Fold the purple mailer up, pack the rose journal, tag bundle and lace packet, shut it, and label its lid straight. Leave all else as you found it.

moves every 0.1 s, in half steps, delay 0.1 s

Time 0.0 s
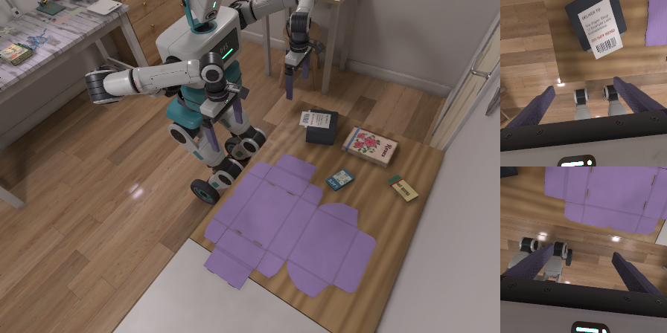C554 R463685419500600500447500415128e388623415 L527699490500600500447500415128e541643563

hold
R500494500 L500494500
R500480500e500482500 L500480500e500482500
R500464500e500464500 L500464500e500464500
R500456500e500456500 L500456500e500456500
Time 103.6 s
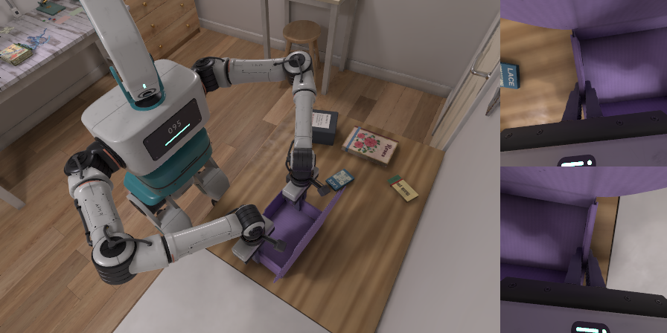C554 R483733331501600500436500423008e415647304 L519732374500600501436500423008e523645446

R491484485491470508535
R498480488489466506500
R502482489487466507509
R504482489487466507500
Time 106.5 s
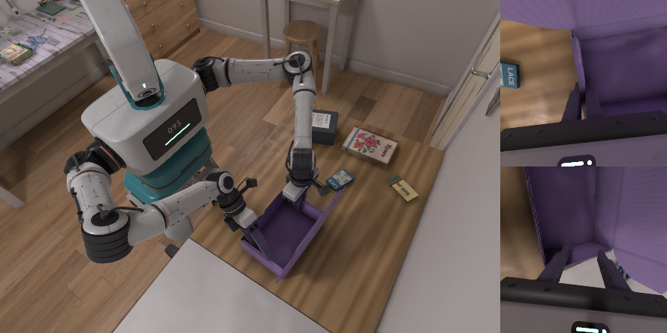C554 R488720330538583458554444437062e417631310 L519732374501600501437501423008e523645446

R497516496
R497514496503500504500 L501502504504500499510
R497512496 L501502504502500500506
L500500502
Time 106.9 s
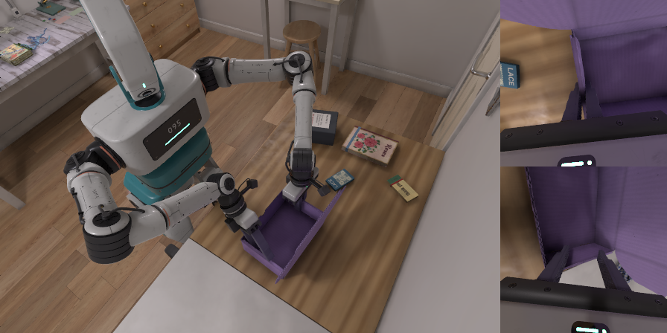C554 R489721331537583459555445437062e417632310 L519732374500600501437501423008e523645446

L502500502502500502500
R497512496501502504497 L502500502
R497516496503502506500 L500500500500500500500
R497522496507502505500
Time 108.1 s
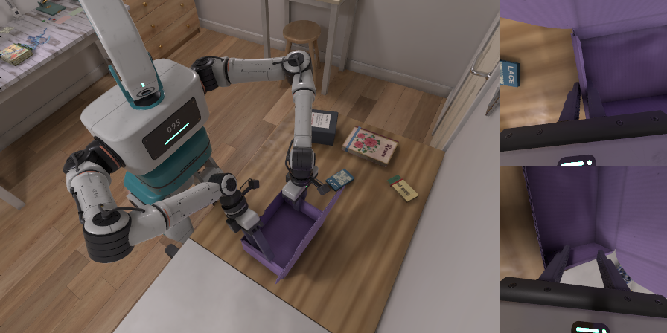C554 R489721330536584459555446437059e417632310 L519732375500600500437500422014e523645447

hold
hold
hold
hold
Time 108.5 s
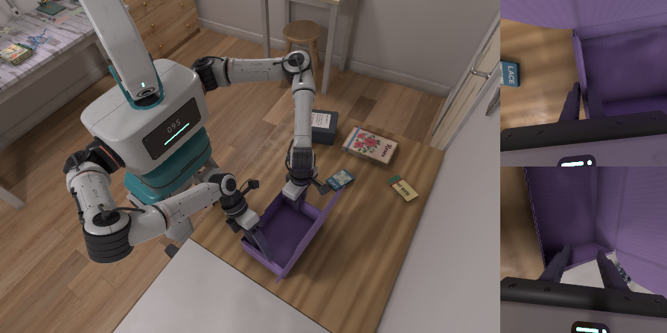C554 R489722330536584459555446437059e417632310 L519732375500600500437500422014e523645447

hold
R495540497510500510500
R497530496507500507500
R497518496502500502503
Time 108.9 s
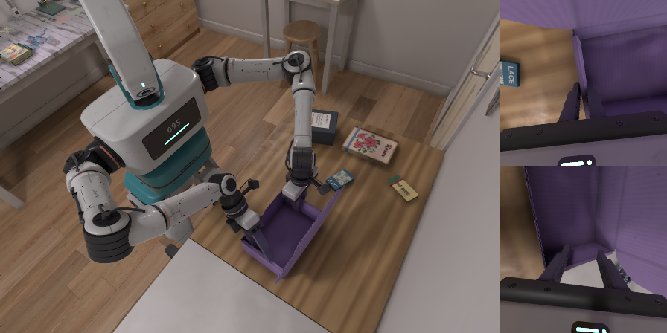C554 R489722330536584459555446437059e417632310 L519732375500600500437500422014e523645447

R498502500500502500500
R500488502500508500500
R500484500502520500500
R497490496502530502500
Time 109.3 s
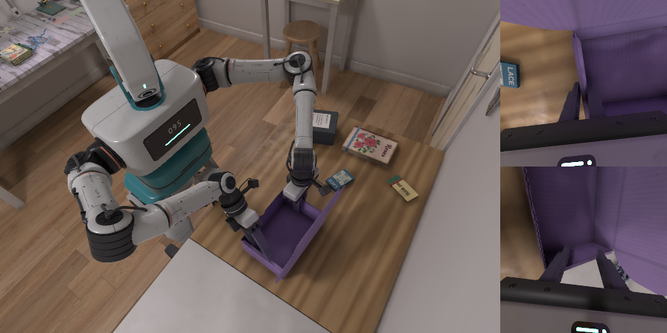C554 R489721330537582456553443437062e418631311 L519732375500600501437500423014e523645447

R495498495502536502500
R495500495502536502500
R495500495505536503500
R495502493509536502500
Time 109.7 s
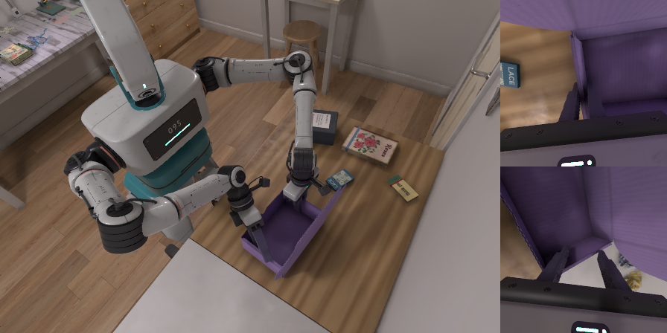C554 R488719329524583450536444425062e423632315 L519732375500600501437501423014e523645447

R495506493513532504500 L500500500500500500497
R493508493515530503500 L500500500500500500496
R493510493519528502500 L500500500500500500509
R495510493523528504497
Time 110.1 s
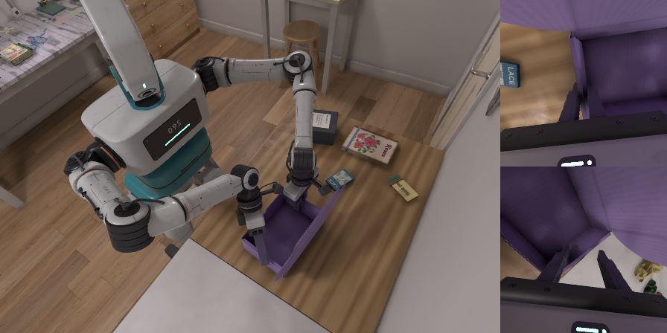C554 R487720328508589455514454412062e425635315 L519732375500600501437500423014e523645447

R495512493523528502500
R493514495520528500495
R491514498520528500500
R491514498520528498495
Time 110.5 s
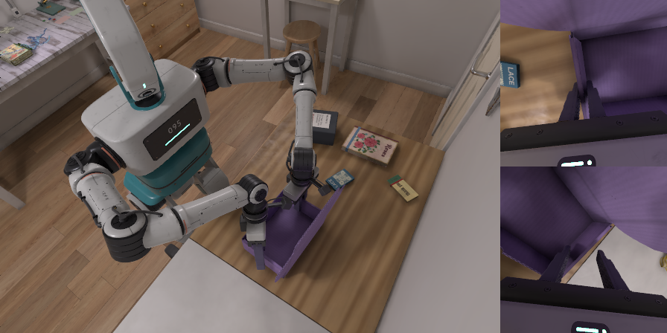C554 R485723327499596471494471405057e422639311 L519732375500600501437500423014e523645447

R494514499518530497500
R494514501516532497492
R495516505516532497500
R495516505513532495491e487508488
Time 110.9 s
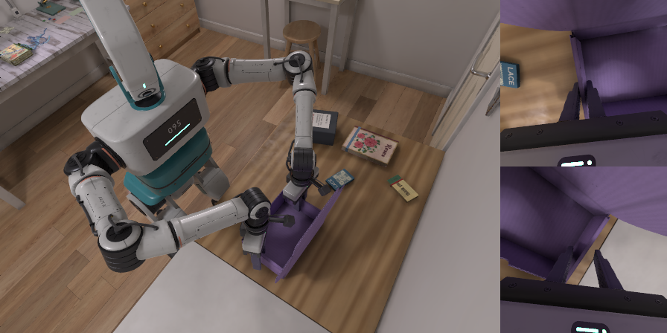C554 R484725327496599484473483405045e420642309 L519732375500600501437500423014e523645447

R496516509513532495500
R498518509511532494488
R500518510511532494500
R500518508509530494500
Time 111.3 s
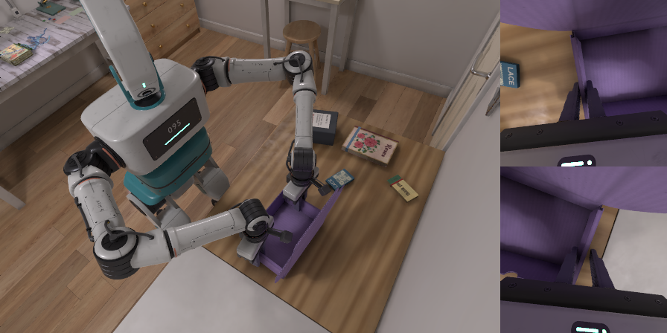C554 R484728329498600495450495414024e417645306 L519732375500600500437500423014e523645447

R502512508506518497500
hold
hold
hold
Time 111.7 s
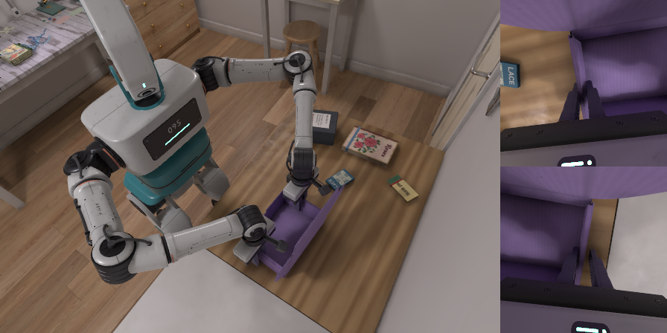C554 R484731330500600500438500422024e415647304 L519732375500600501437500423014e523645447

R503500504500500498512 L504500501500500500493
R505500507 L506498501500498500493
R504500507500502500500 L504498501500498500493
L502500500500500500495
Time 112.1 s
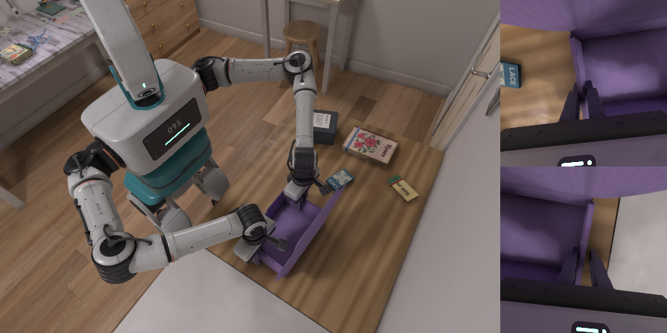C554 R484731331501600500438500422024e416647305 L520732375500600501437500422009e523645447

R500500500
hold
hold
hold
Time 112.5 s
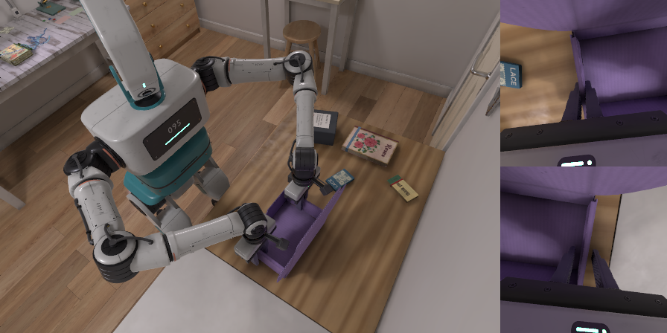C554 R484731332500600500437500422036e416647305 L520732375500600501437500422008e523645447

hold
R500500500500500500464
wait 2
L500498500500500500510
R500502502498500502500 L502498502
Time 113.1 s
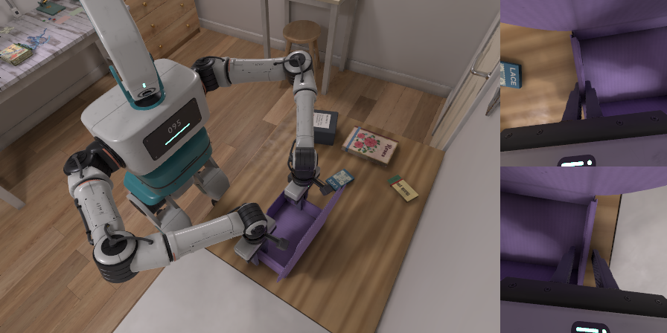C554 R484731332500600500437500422035e416647305 L520732375500600501437500422008e523645447

R500504502 L505498505500504498524
R500504500498500502500 L510494508503514495500
L509488506507526493510
L511484504508532490500
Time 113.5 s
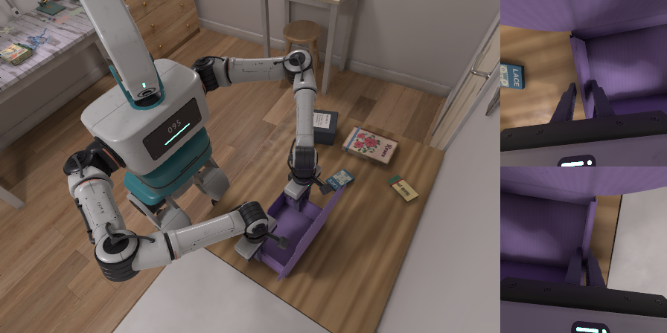C554 R485731332500600499437499422009e417646306 L521731376501600501433502425032e523644447

L513484502510534488508
L512486500510532488500
L510486498508532488506
L509486496508532486500
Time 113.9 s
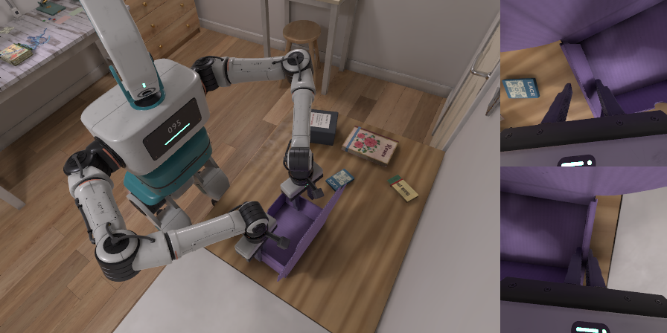C554 R485731332500600499437499422009e417647306 L524727376512599507416514447057e522641443

L507486496509530484500
L505484495509530484500
L505482493507528482504
L505484493506528480500
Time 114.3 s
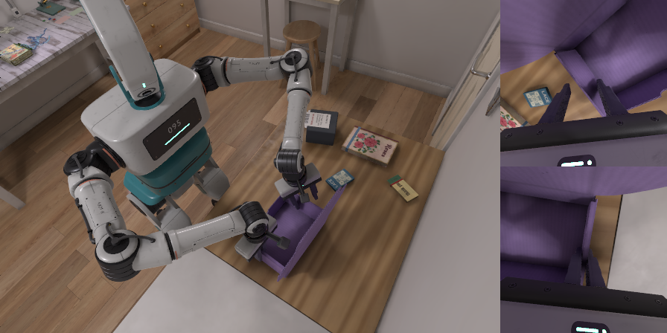C554 R485731332500600499437499423009e417647306 L525725375523597508409525467058e520639441

L502486491506528478500
L501486494504528479500
L497486494504528479500
L495488495502528479500
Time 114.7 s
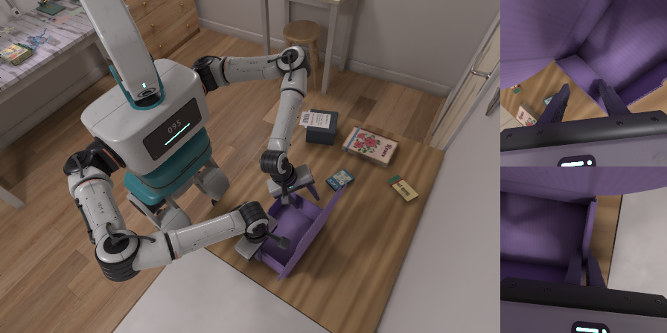C554 R485731332500600499437499423009e417647306 L525721373540592505409540487062e518635438

L495490495502528479500e491480494
L495496495501530484500e494482501
L496500493500532490500
L497502494501534494500
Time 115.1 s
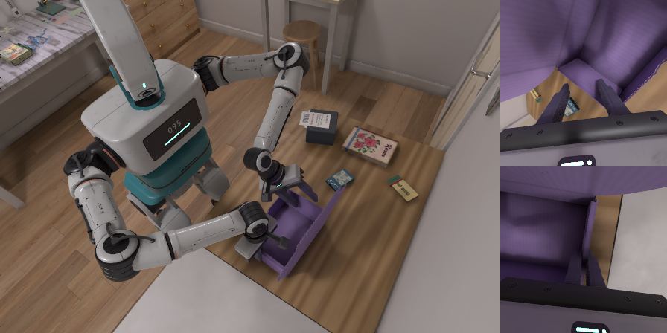C554 R485731332500600499437499422009e417647306 L524719371553585495416553507062e517631437

L495502497501534496500
L495504497500534498500
L498506498500534500500
L500510502502524502500
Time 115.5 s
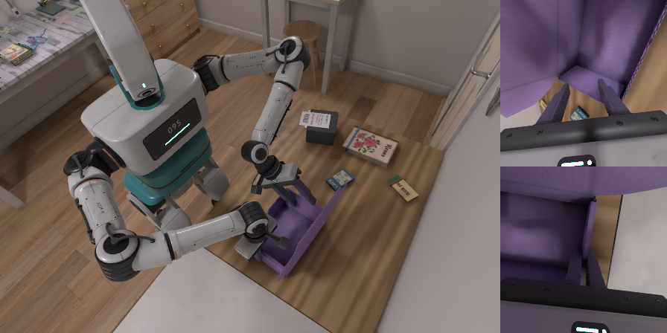C554 R485731332500600499437499422009e417647306 L522719370552582478424557531062e519630445

L503514504502512502500
hold
hold
hold
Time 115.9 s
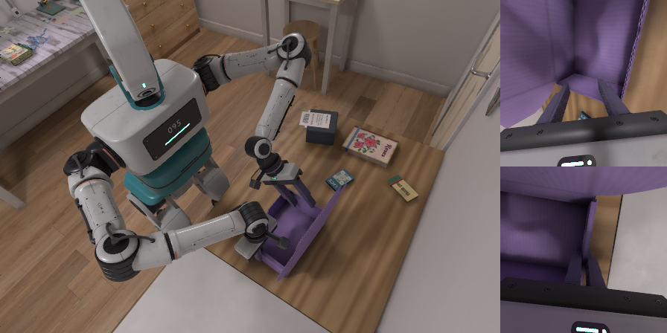C554 R485731332500600499437499422009e417647306 L522720370550583474426556538062e520630447

L503500504
L503498504
L505496505
L505498507
L505500507
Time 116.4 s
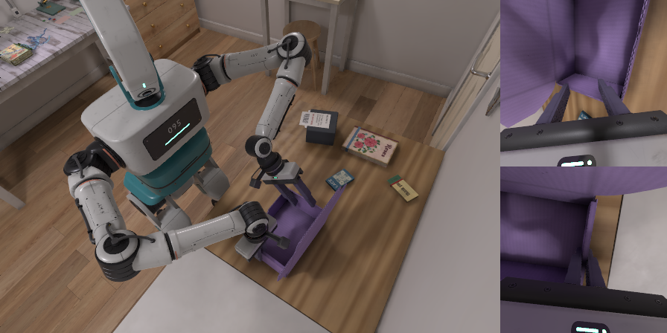C554 R485731332500600500437500422009e417647306 L523720370549583474426556538062e520630447

hold
hold
R495504493 L505500507
L505498507
L508498509
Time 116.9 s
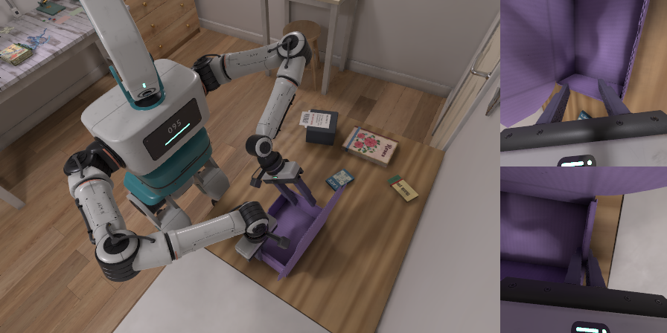C554 R485731332500600500437500422009e417647306 L523720370549583474426556538062e520630448

L508498509
L508498509
hold
hold
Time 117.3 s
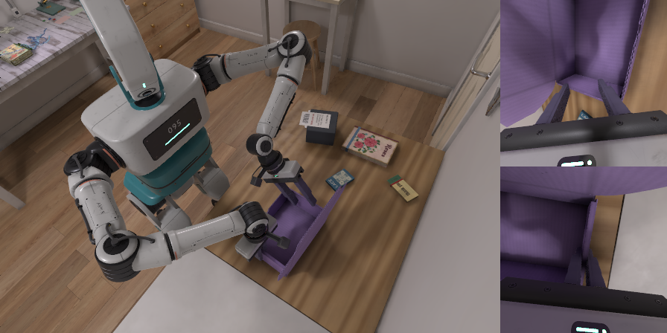C554 R485731333500600500437501422009e417647305 L523719371549583473426556538062e520630449

L508500509
hold
L508500511
hold
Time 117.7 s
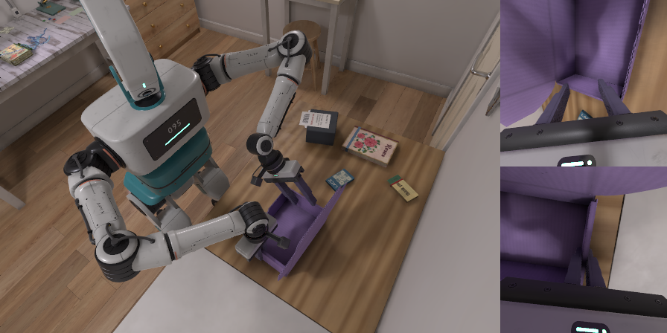C554 R485731333500600501437501422009e417647305 L523719371549583473426556538062e520630450

L508504509
L507510507
L507512507
L507514507504498499500
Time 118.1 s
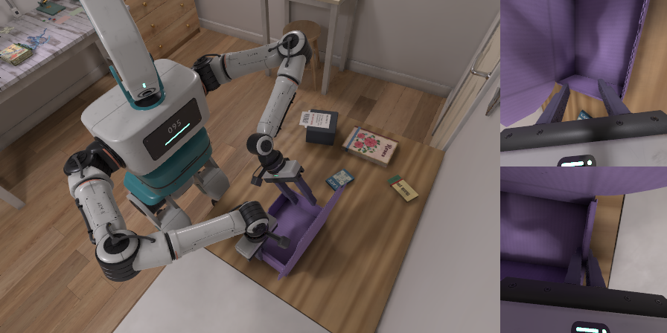C554 R485731333500600500437500422009e417647306 L523720371549583473426556538062e520630449

L507518507504498501500
L507522507507498503497
L507524507507500505500
L507526507507500505500
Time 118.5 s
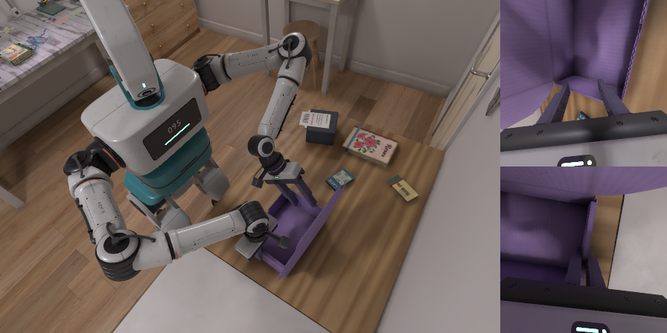C554 R485731333500600500437500422009e417647306 L523721371548584474425554538061e520631449

L507530507507498507500
L507534507508498509500
L507534507
hold
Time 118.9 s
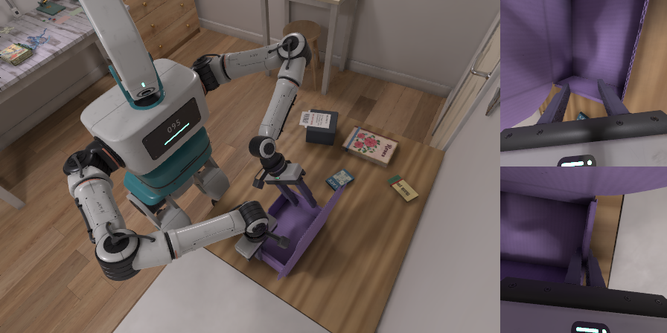C554 R485731333500600500437500423009e417647306 L523722371547585475425553539060e520632449

hold
R496502493 L505526507505498505500
R497502494 L503518506503498504500
R499502496 L501510504502498500500
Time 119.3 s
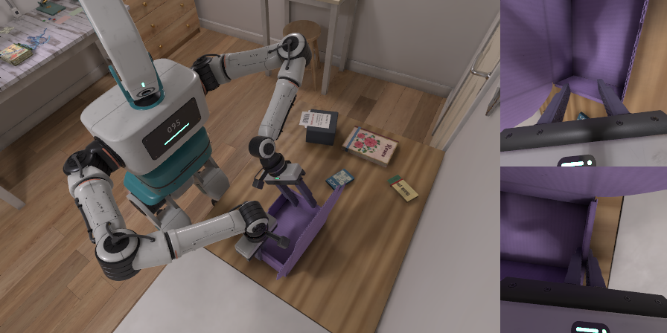C554 R485731333500600500437500422009e417647306 L524722370548584474425554539060e520632448

R500500498 L498504502500498498500
L496498499500500498500
L493492495500500500503
L493484493500500500503
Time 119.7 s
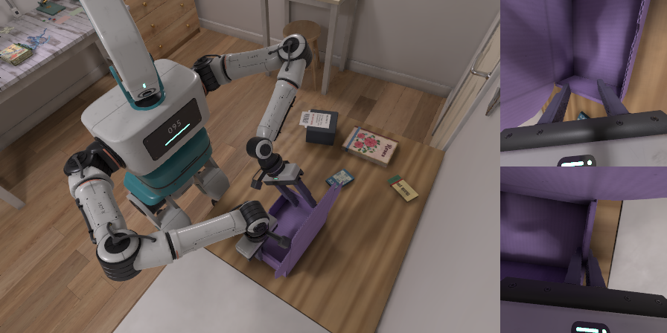C554 R485731333499600499437499422009e417647306 L523722370550583474427556538058e520631447

L492480491
hold
L498496498
L500500500
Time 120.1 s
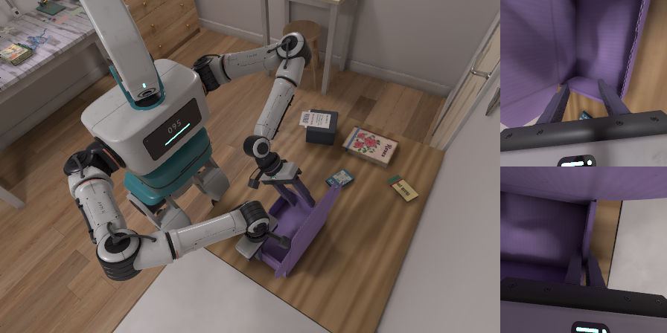C554 R485731332499600499437499422009e417647306 L522718369550583474427556538061e519630447

hold
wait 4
R500502502
hold
hold
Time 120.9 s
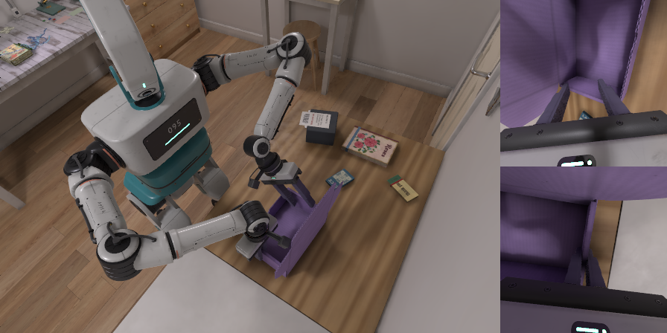C554 R485731333500600499437499422009e417647306 L522718369550583474427556538061e519630447

hold
R500500500498500502515 L500484498503492506500
R500496500 L498468498504484511500
R504468497500500500500 L498472502506476519500
R509440494502500500500 L502484508507468525500
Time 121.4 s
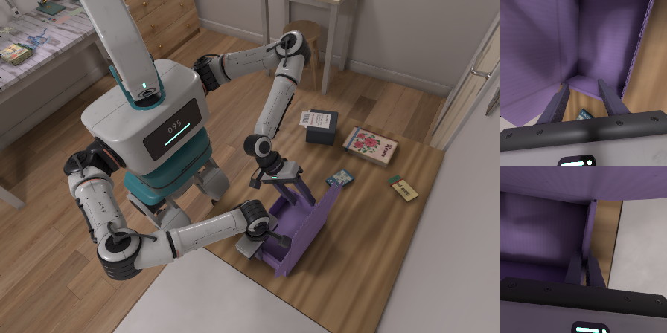C554 R485730333499600499437498423022e417645306 L521714369547586480420551533061e518627446

R511438494502500500500 L502488508507464527500
R509452496502500500476 L502490510505464527500
R515468503 L502494508503462524500
R520480508 L501496506502460520500
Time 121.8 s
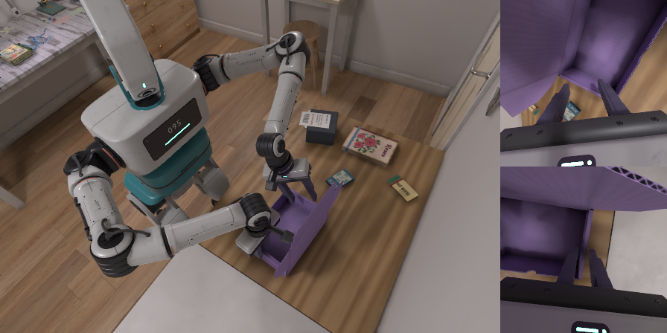C554 R487719332500600500437500422024e417642306 L522712371533594494407534514061e518628445

R514492508 L501498504499458516500
L500498502494456513500e499500496
R500510500 L500500502494456511500
R500520500 L500498502494456511500
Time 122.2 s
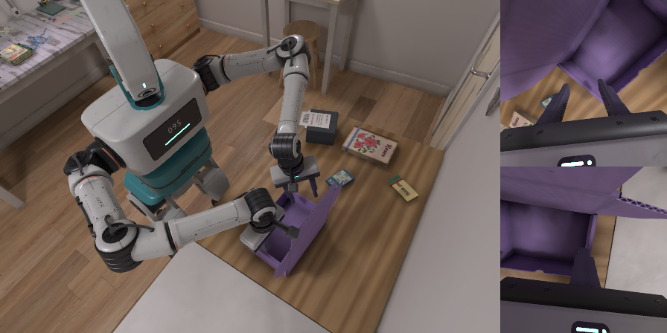C554 R490716333500600500437500422000e419641308 L522711372521598501404520483061e518629444

R500524500 L500500500494456511500
R500526498 L500500500494456511500
R500524498 L500498500494456511500
R500518500e502502502 L500496502494456513500
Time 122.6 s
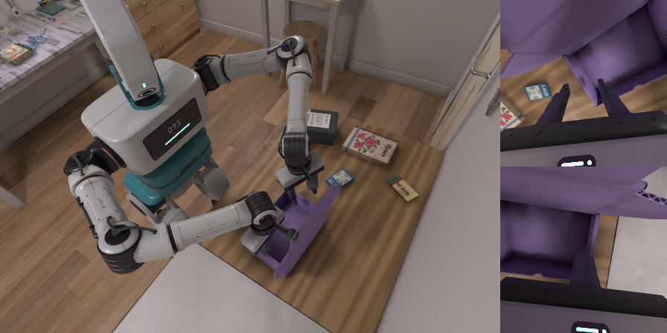C554 R490721333500600500437500422000e420643308 L522711372511599502414511450061e519631444

R500510500 L500498500494458513500
L500500500496460511500
L500500500497476507500
R500500500 L500500500498492502500
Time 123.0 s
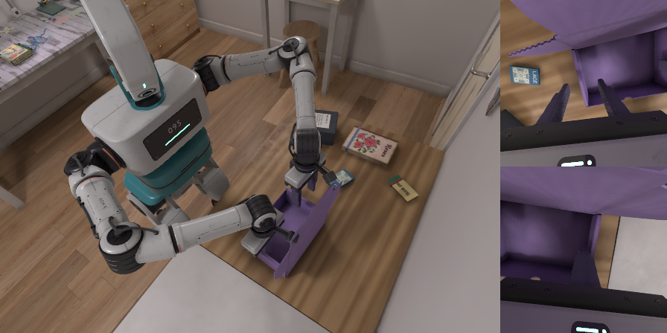C554 R490723333500600500437500423000e420643308 L522710372501600501434501425061e520632446

hold
hold
R502490502
R503478504
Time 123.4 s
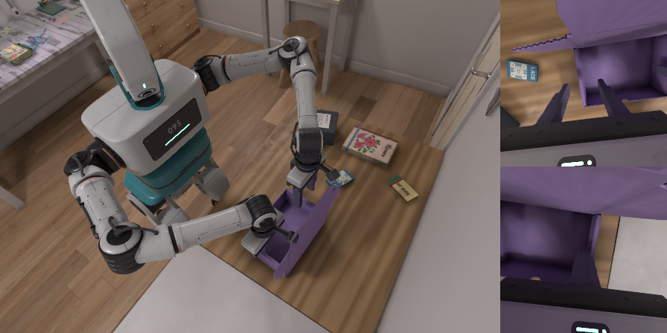C554 R490723333500600500437500423000e420643308 L522710372500600500437500422061e520633446

R500468502
R498468498
R495480493500498500500
R492496489
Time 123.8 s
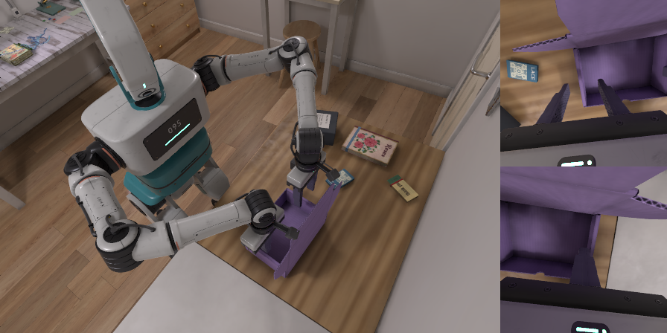C554 R490717333500600500437500423000e419641309 L522710372500600500437500422061e520633446

R494508491
R497516496
R500518500
R500524500
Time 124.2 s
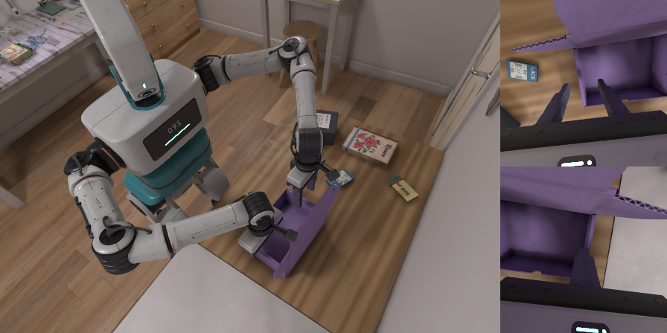C554 R489718331500600500438500422000e418641308 L522710372500600500437500423061e520632446

R500530500
R498536500
R498534500
L502502498
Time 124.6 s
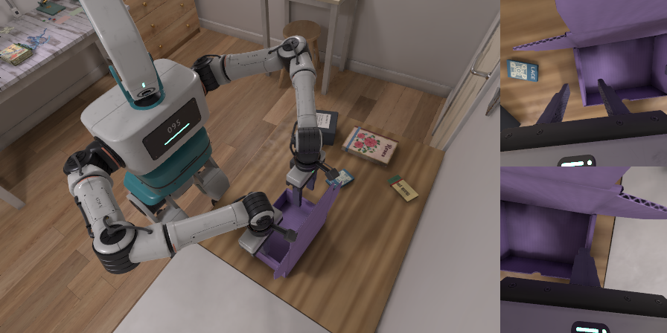C554 R489718331501600500437500422000e418642308 L522710372500600500437500423061e520632446

hold
hold
hold
R498512500
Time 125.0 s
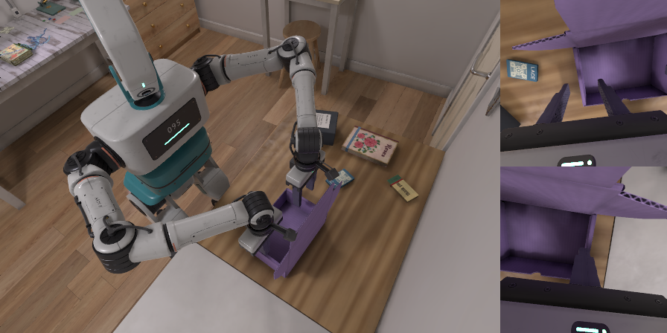C554 R489718331500600499437500422000e419641308 L522710372500600500437500423061e520633446

R498488500
R500466500
R500450500
R500466500
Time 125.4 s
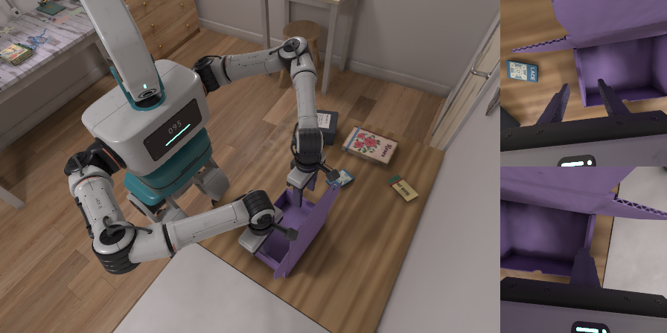C554 R489715331500600500438500422000e418640308 L522710372500600500437500423061e520633446

hold
hold
hold
R475498474500514500500 L529500531495500493507e506490540
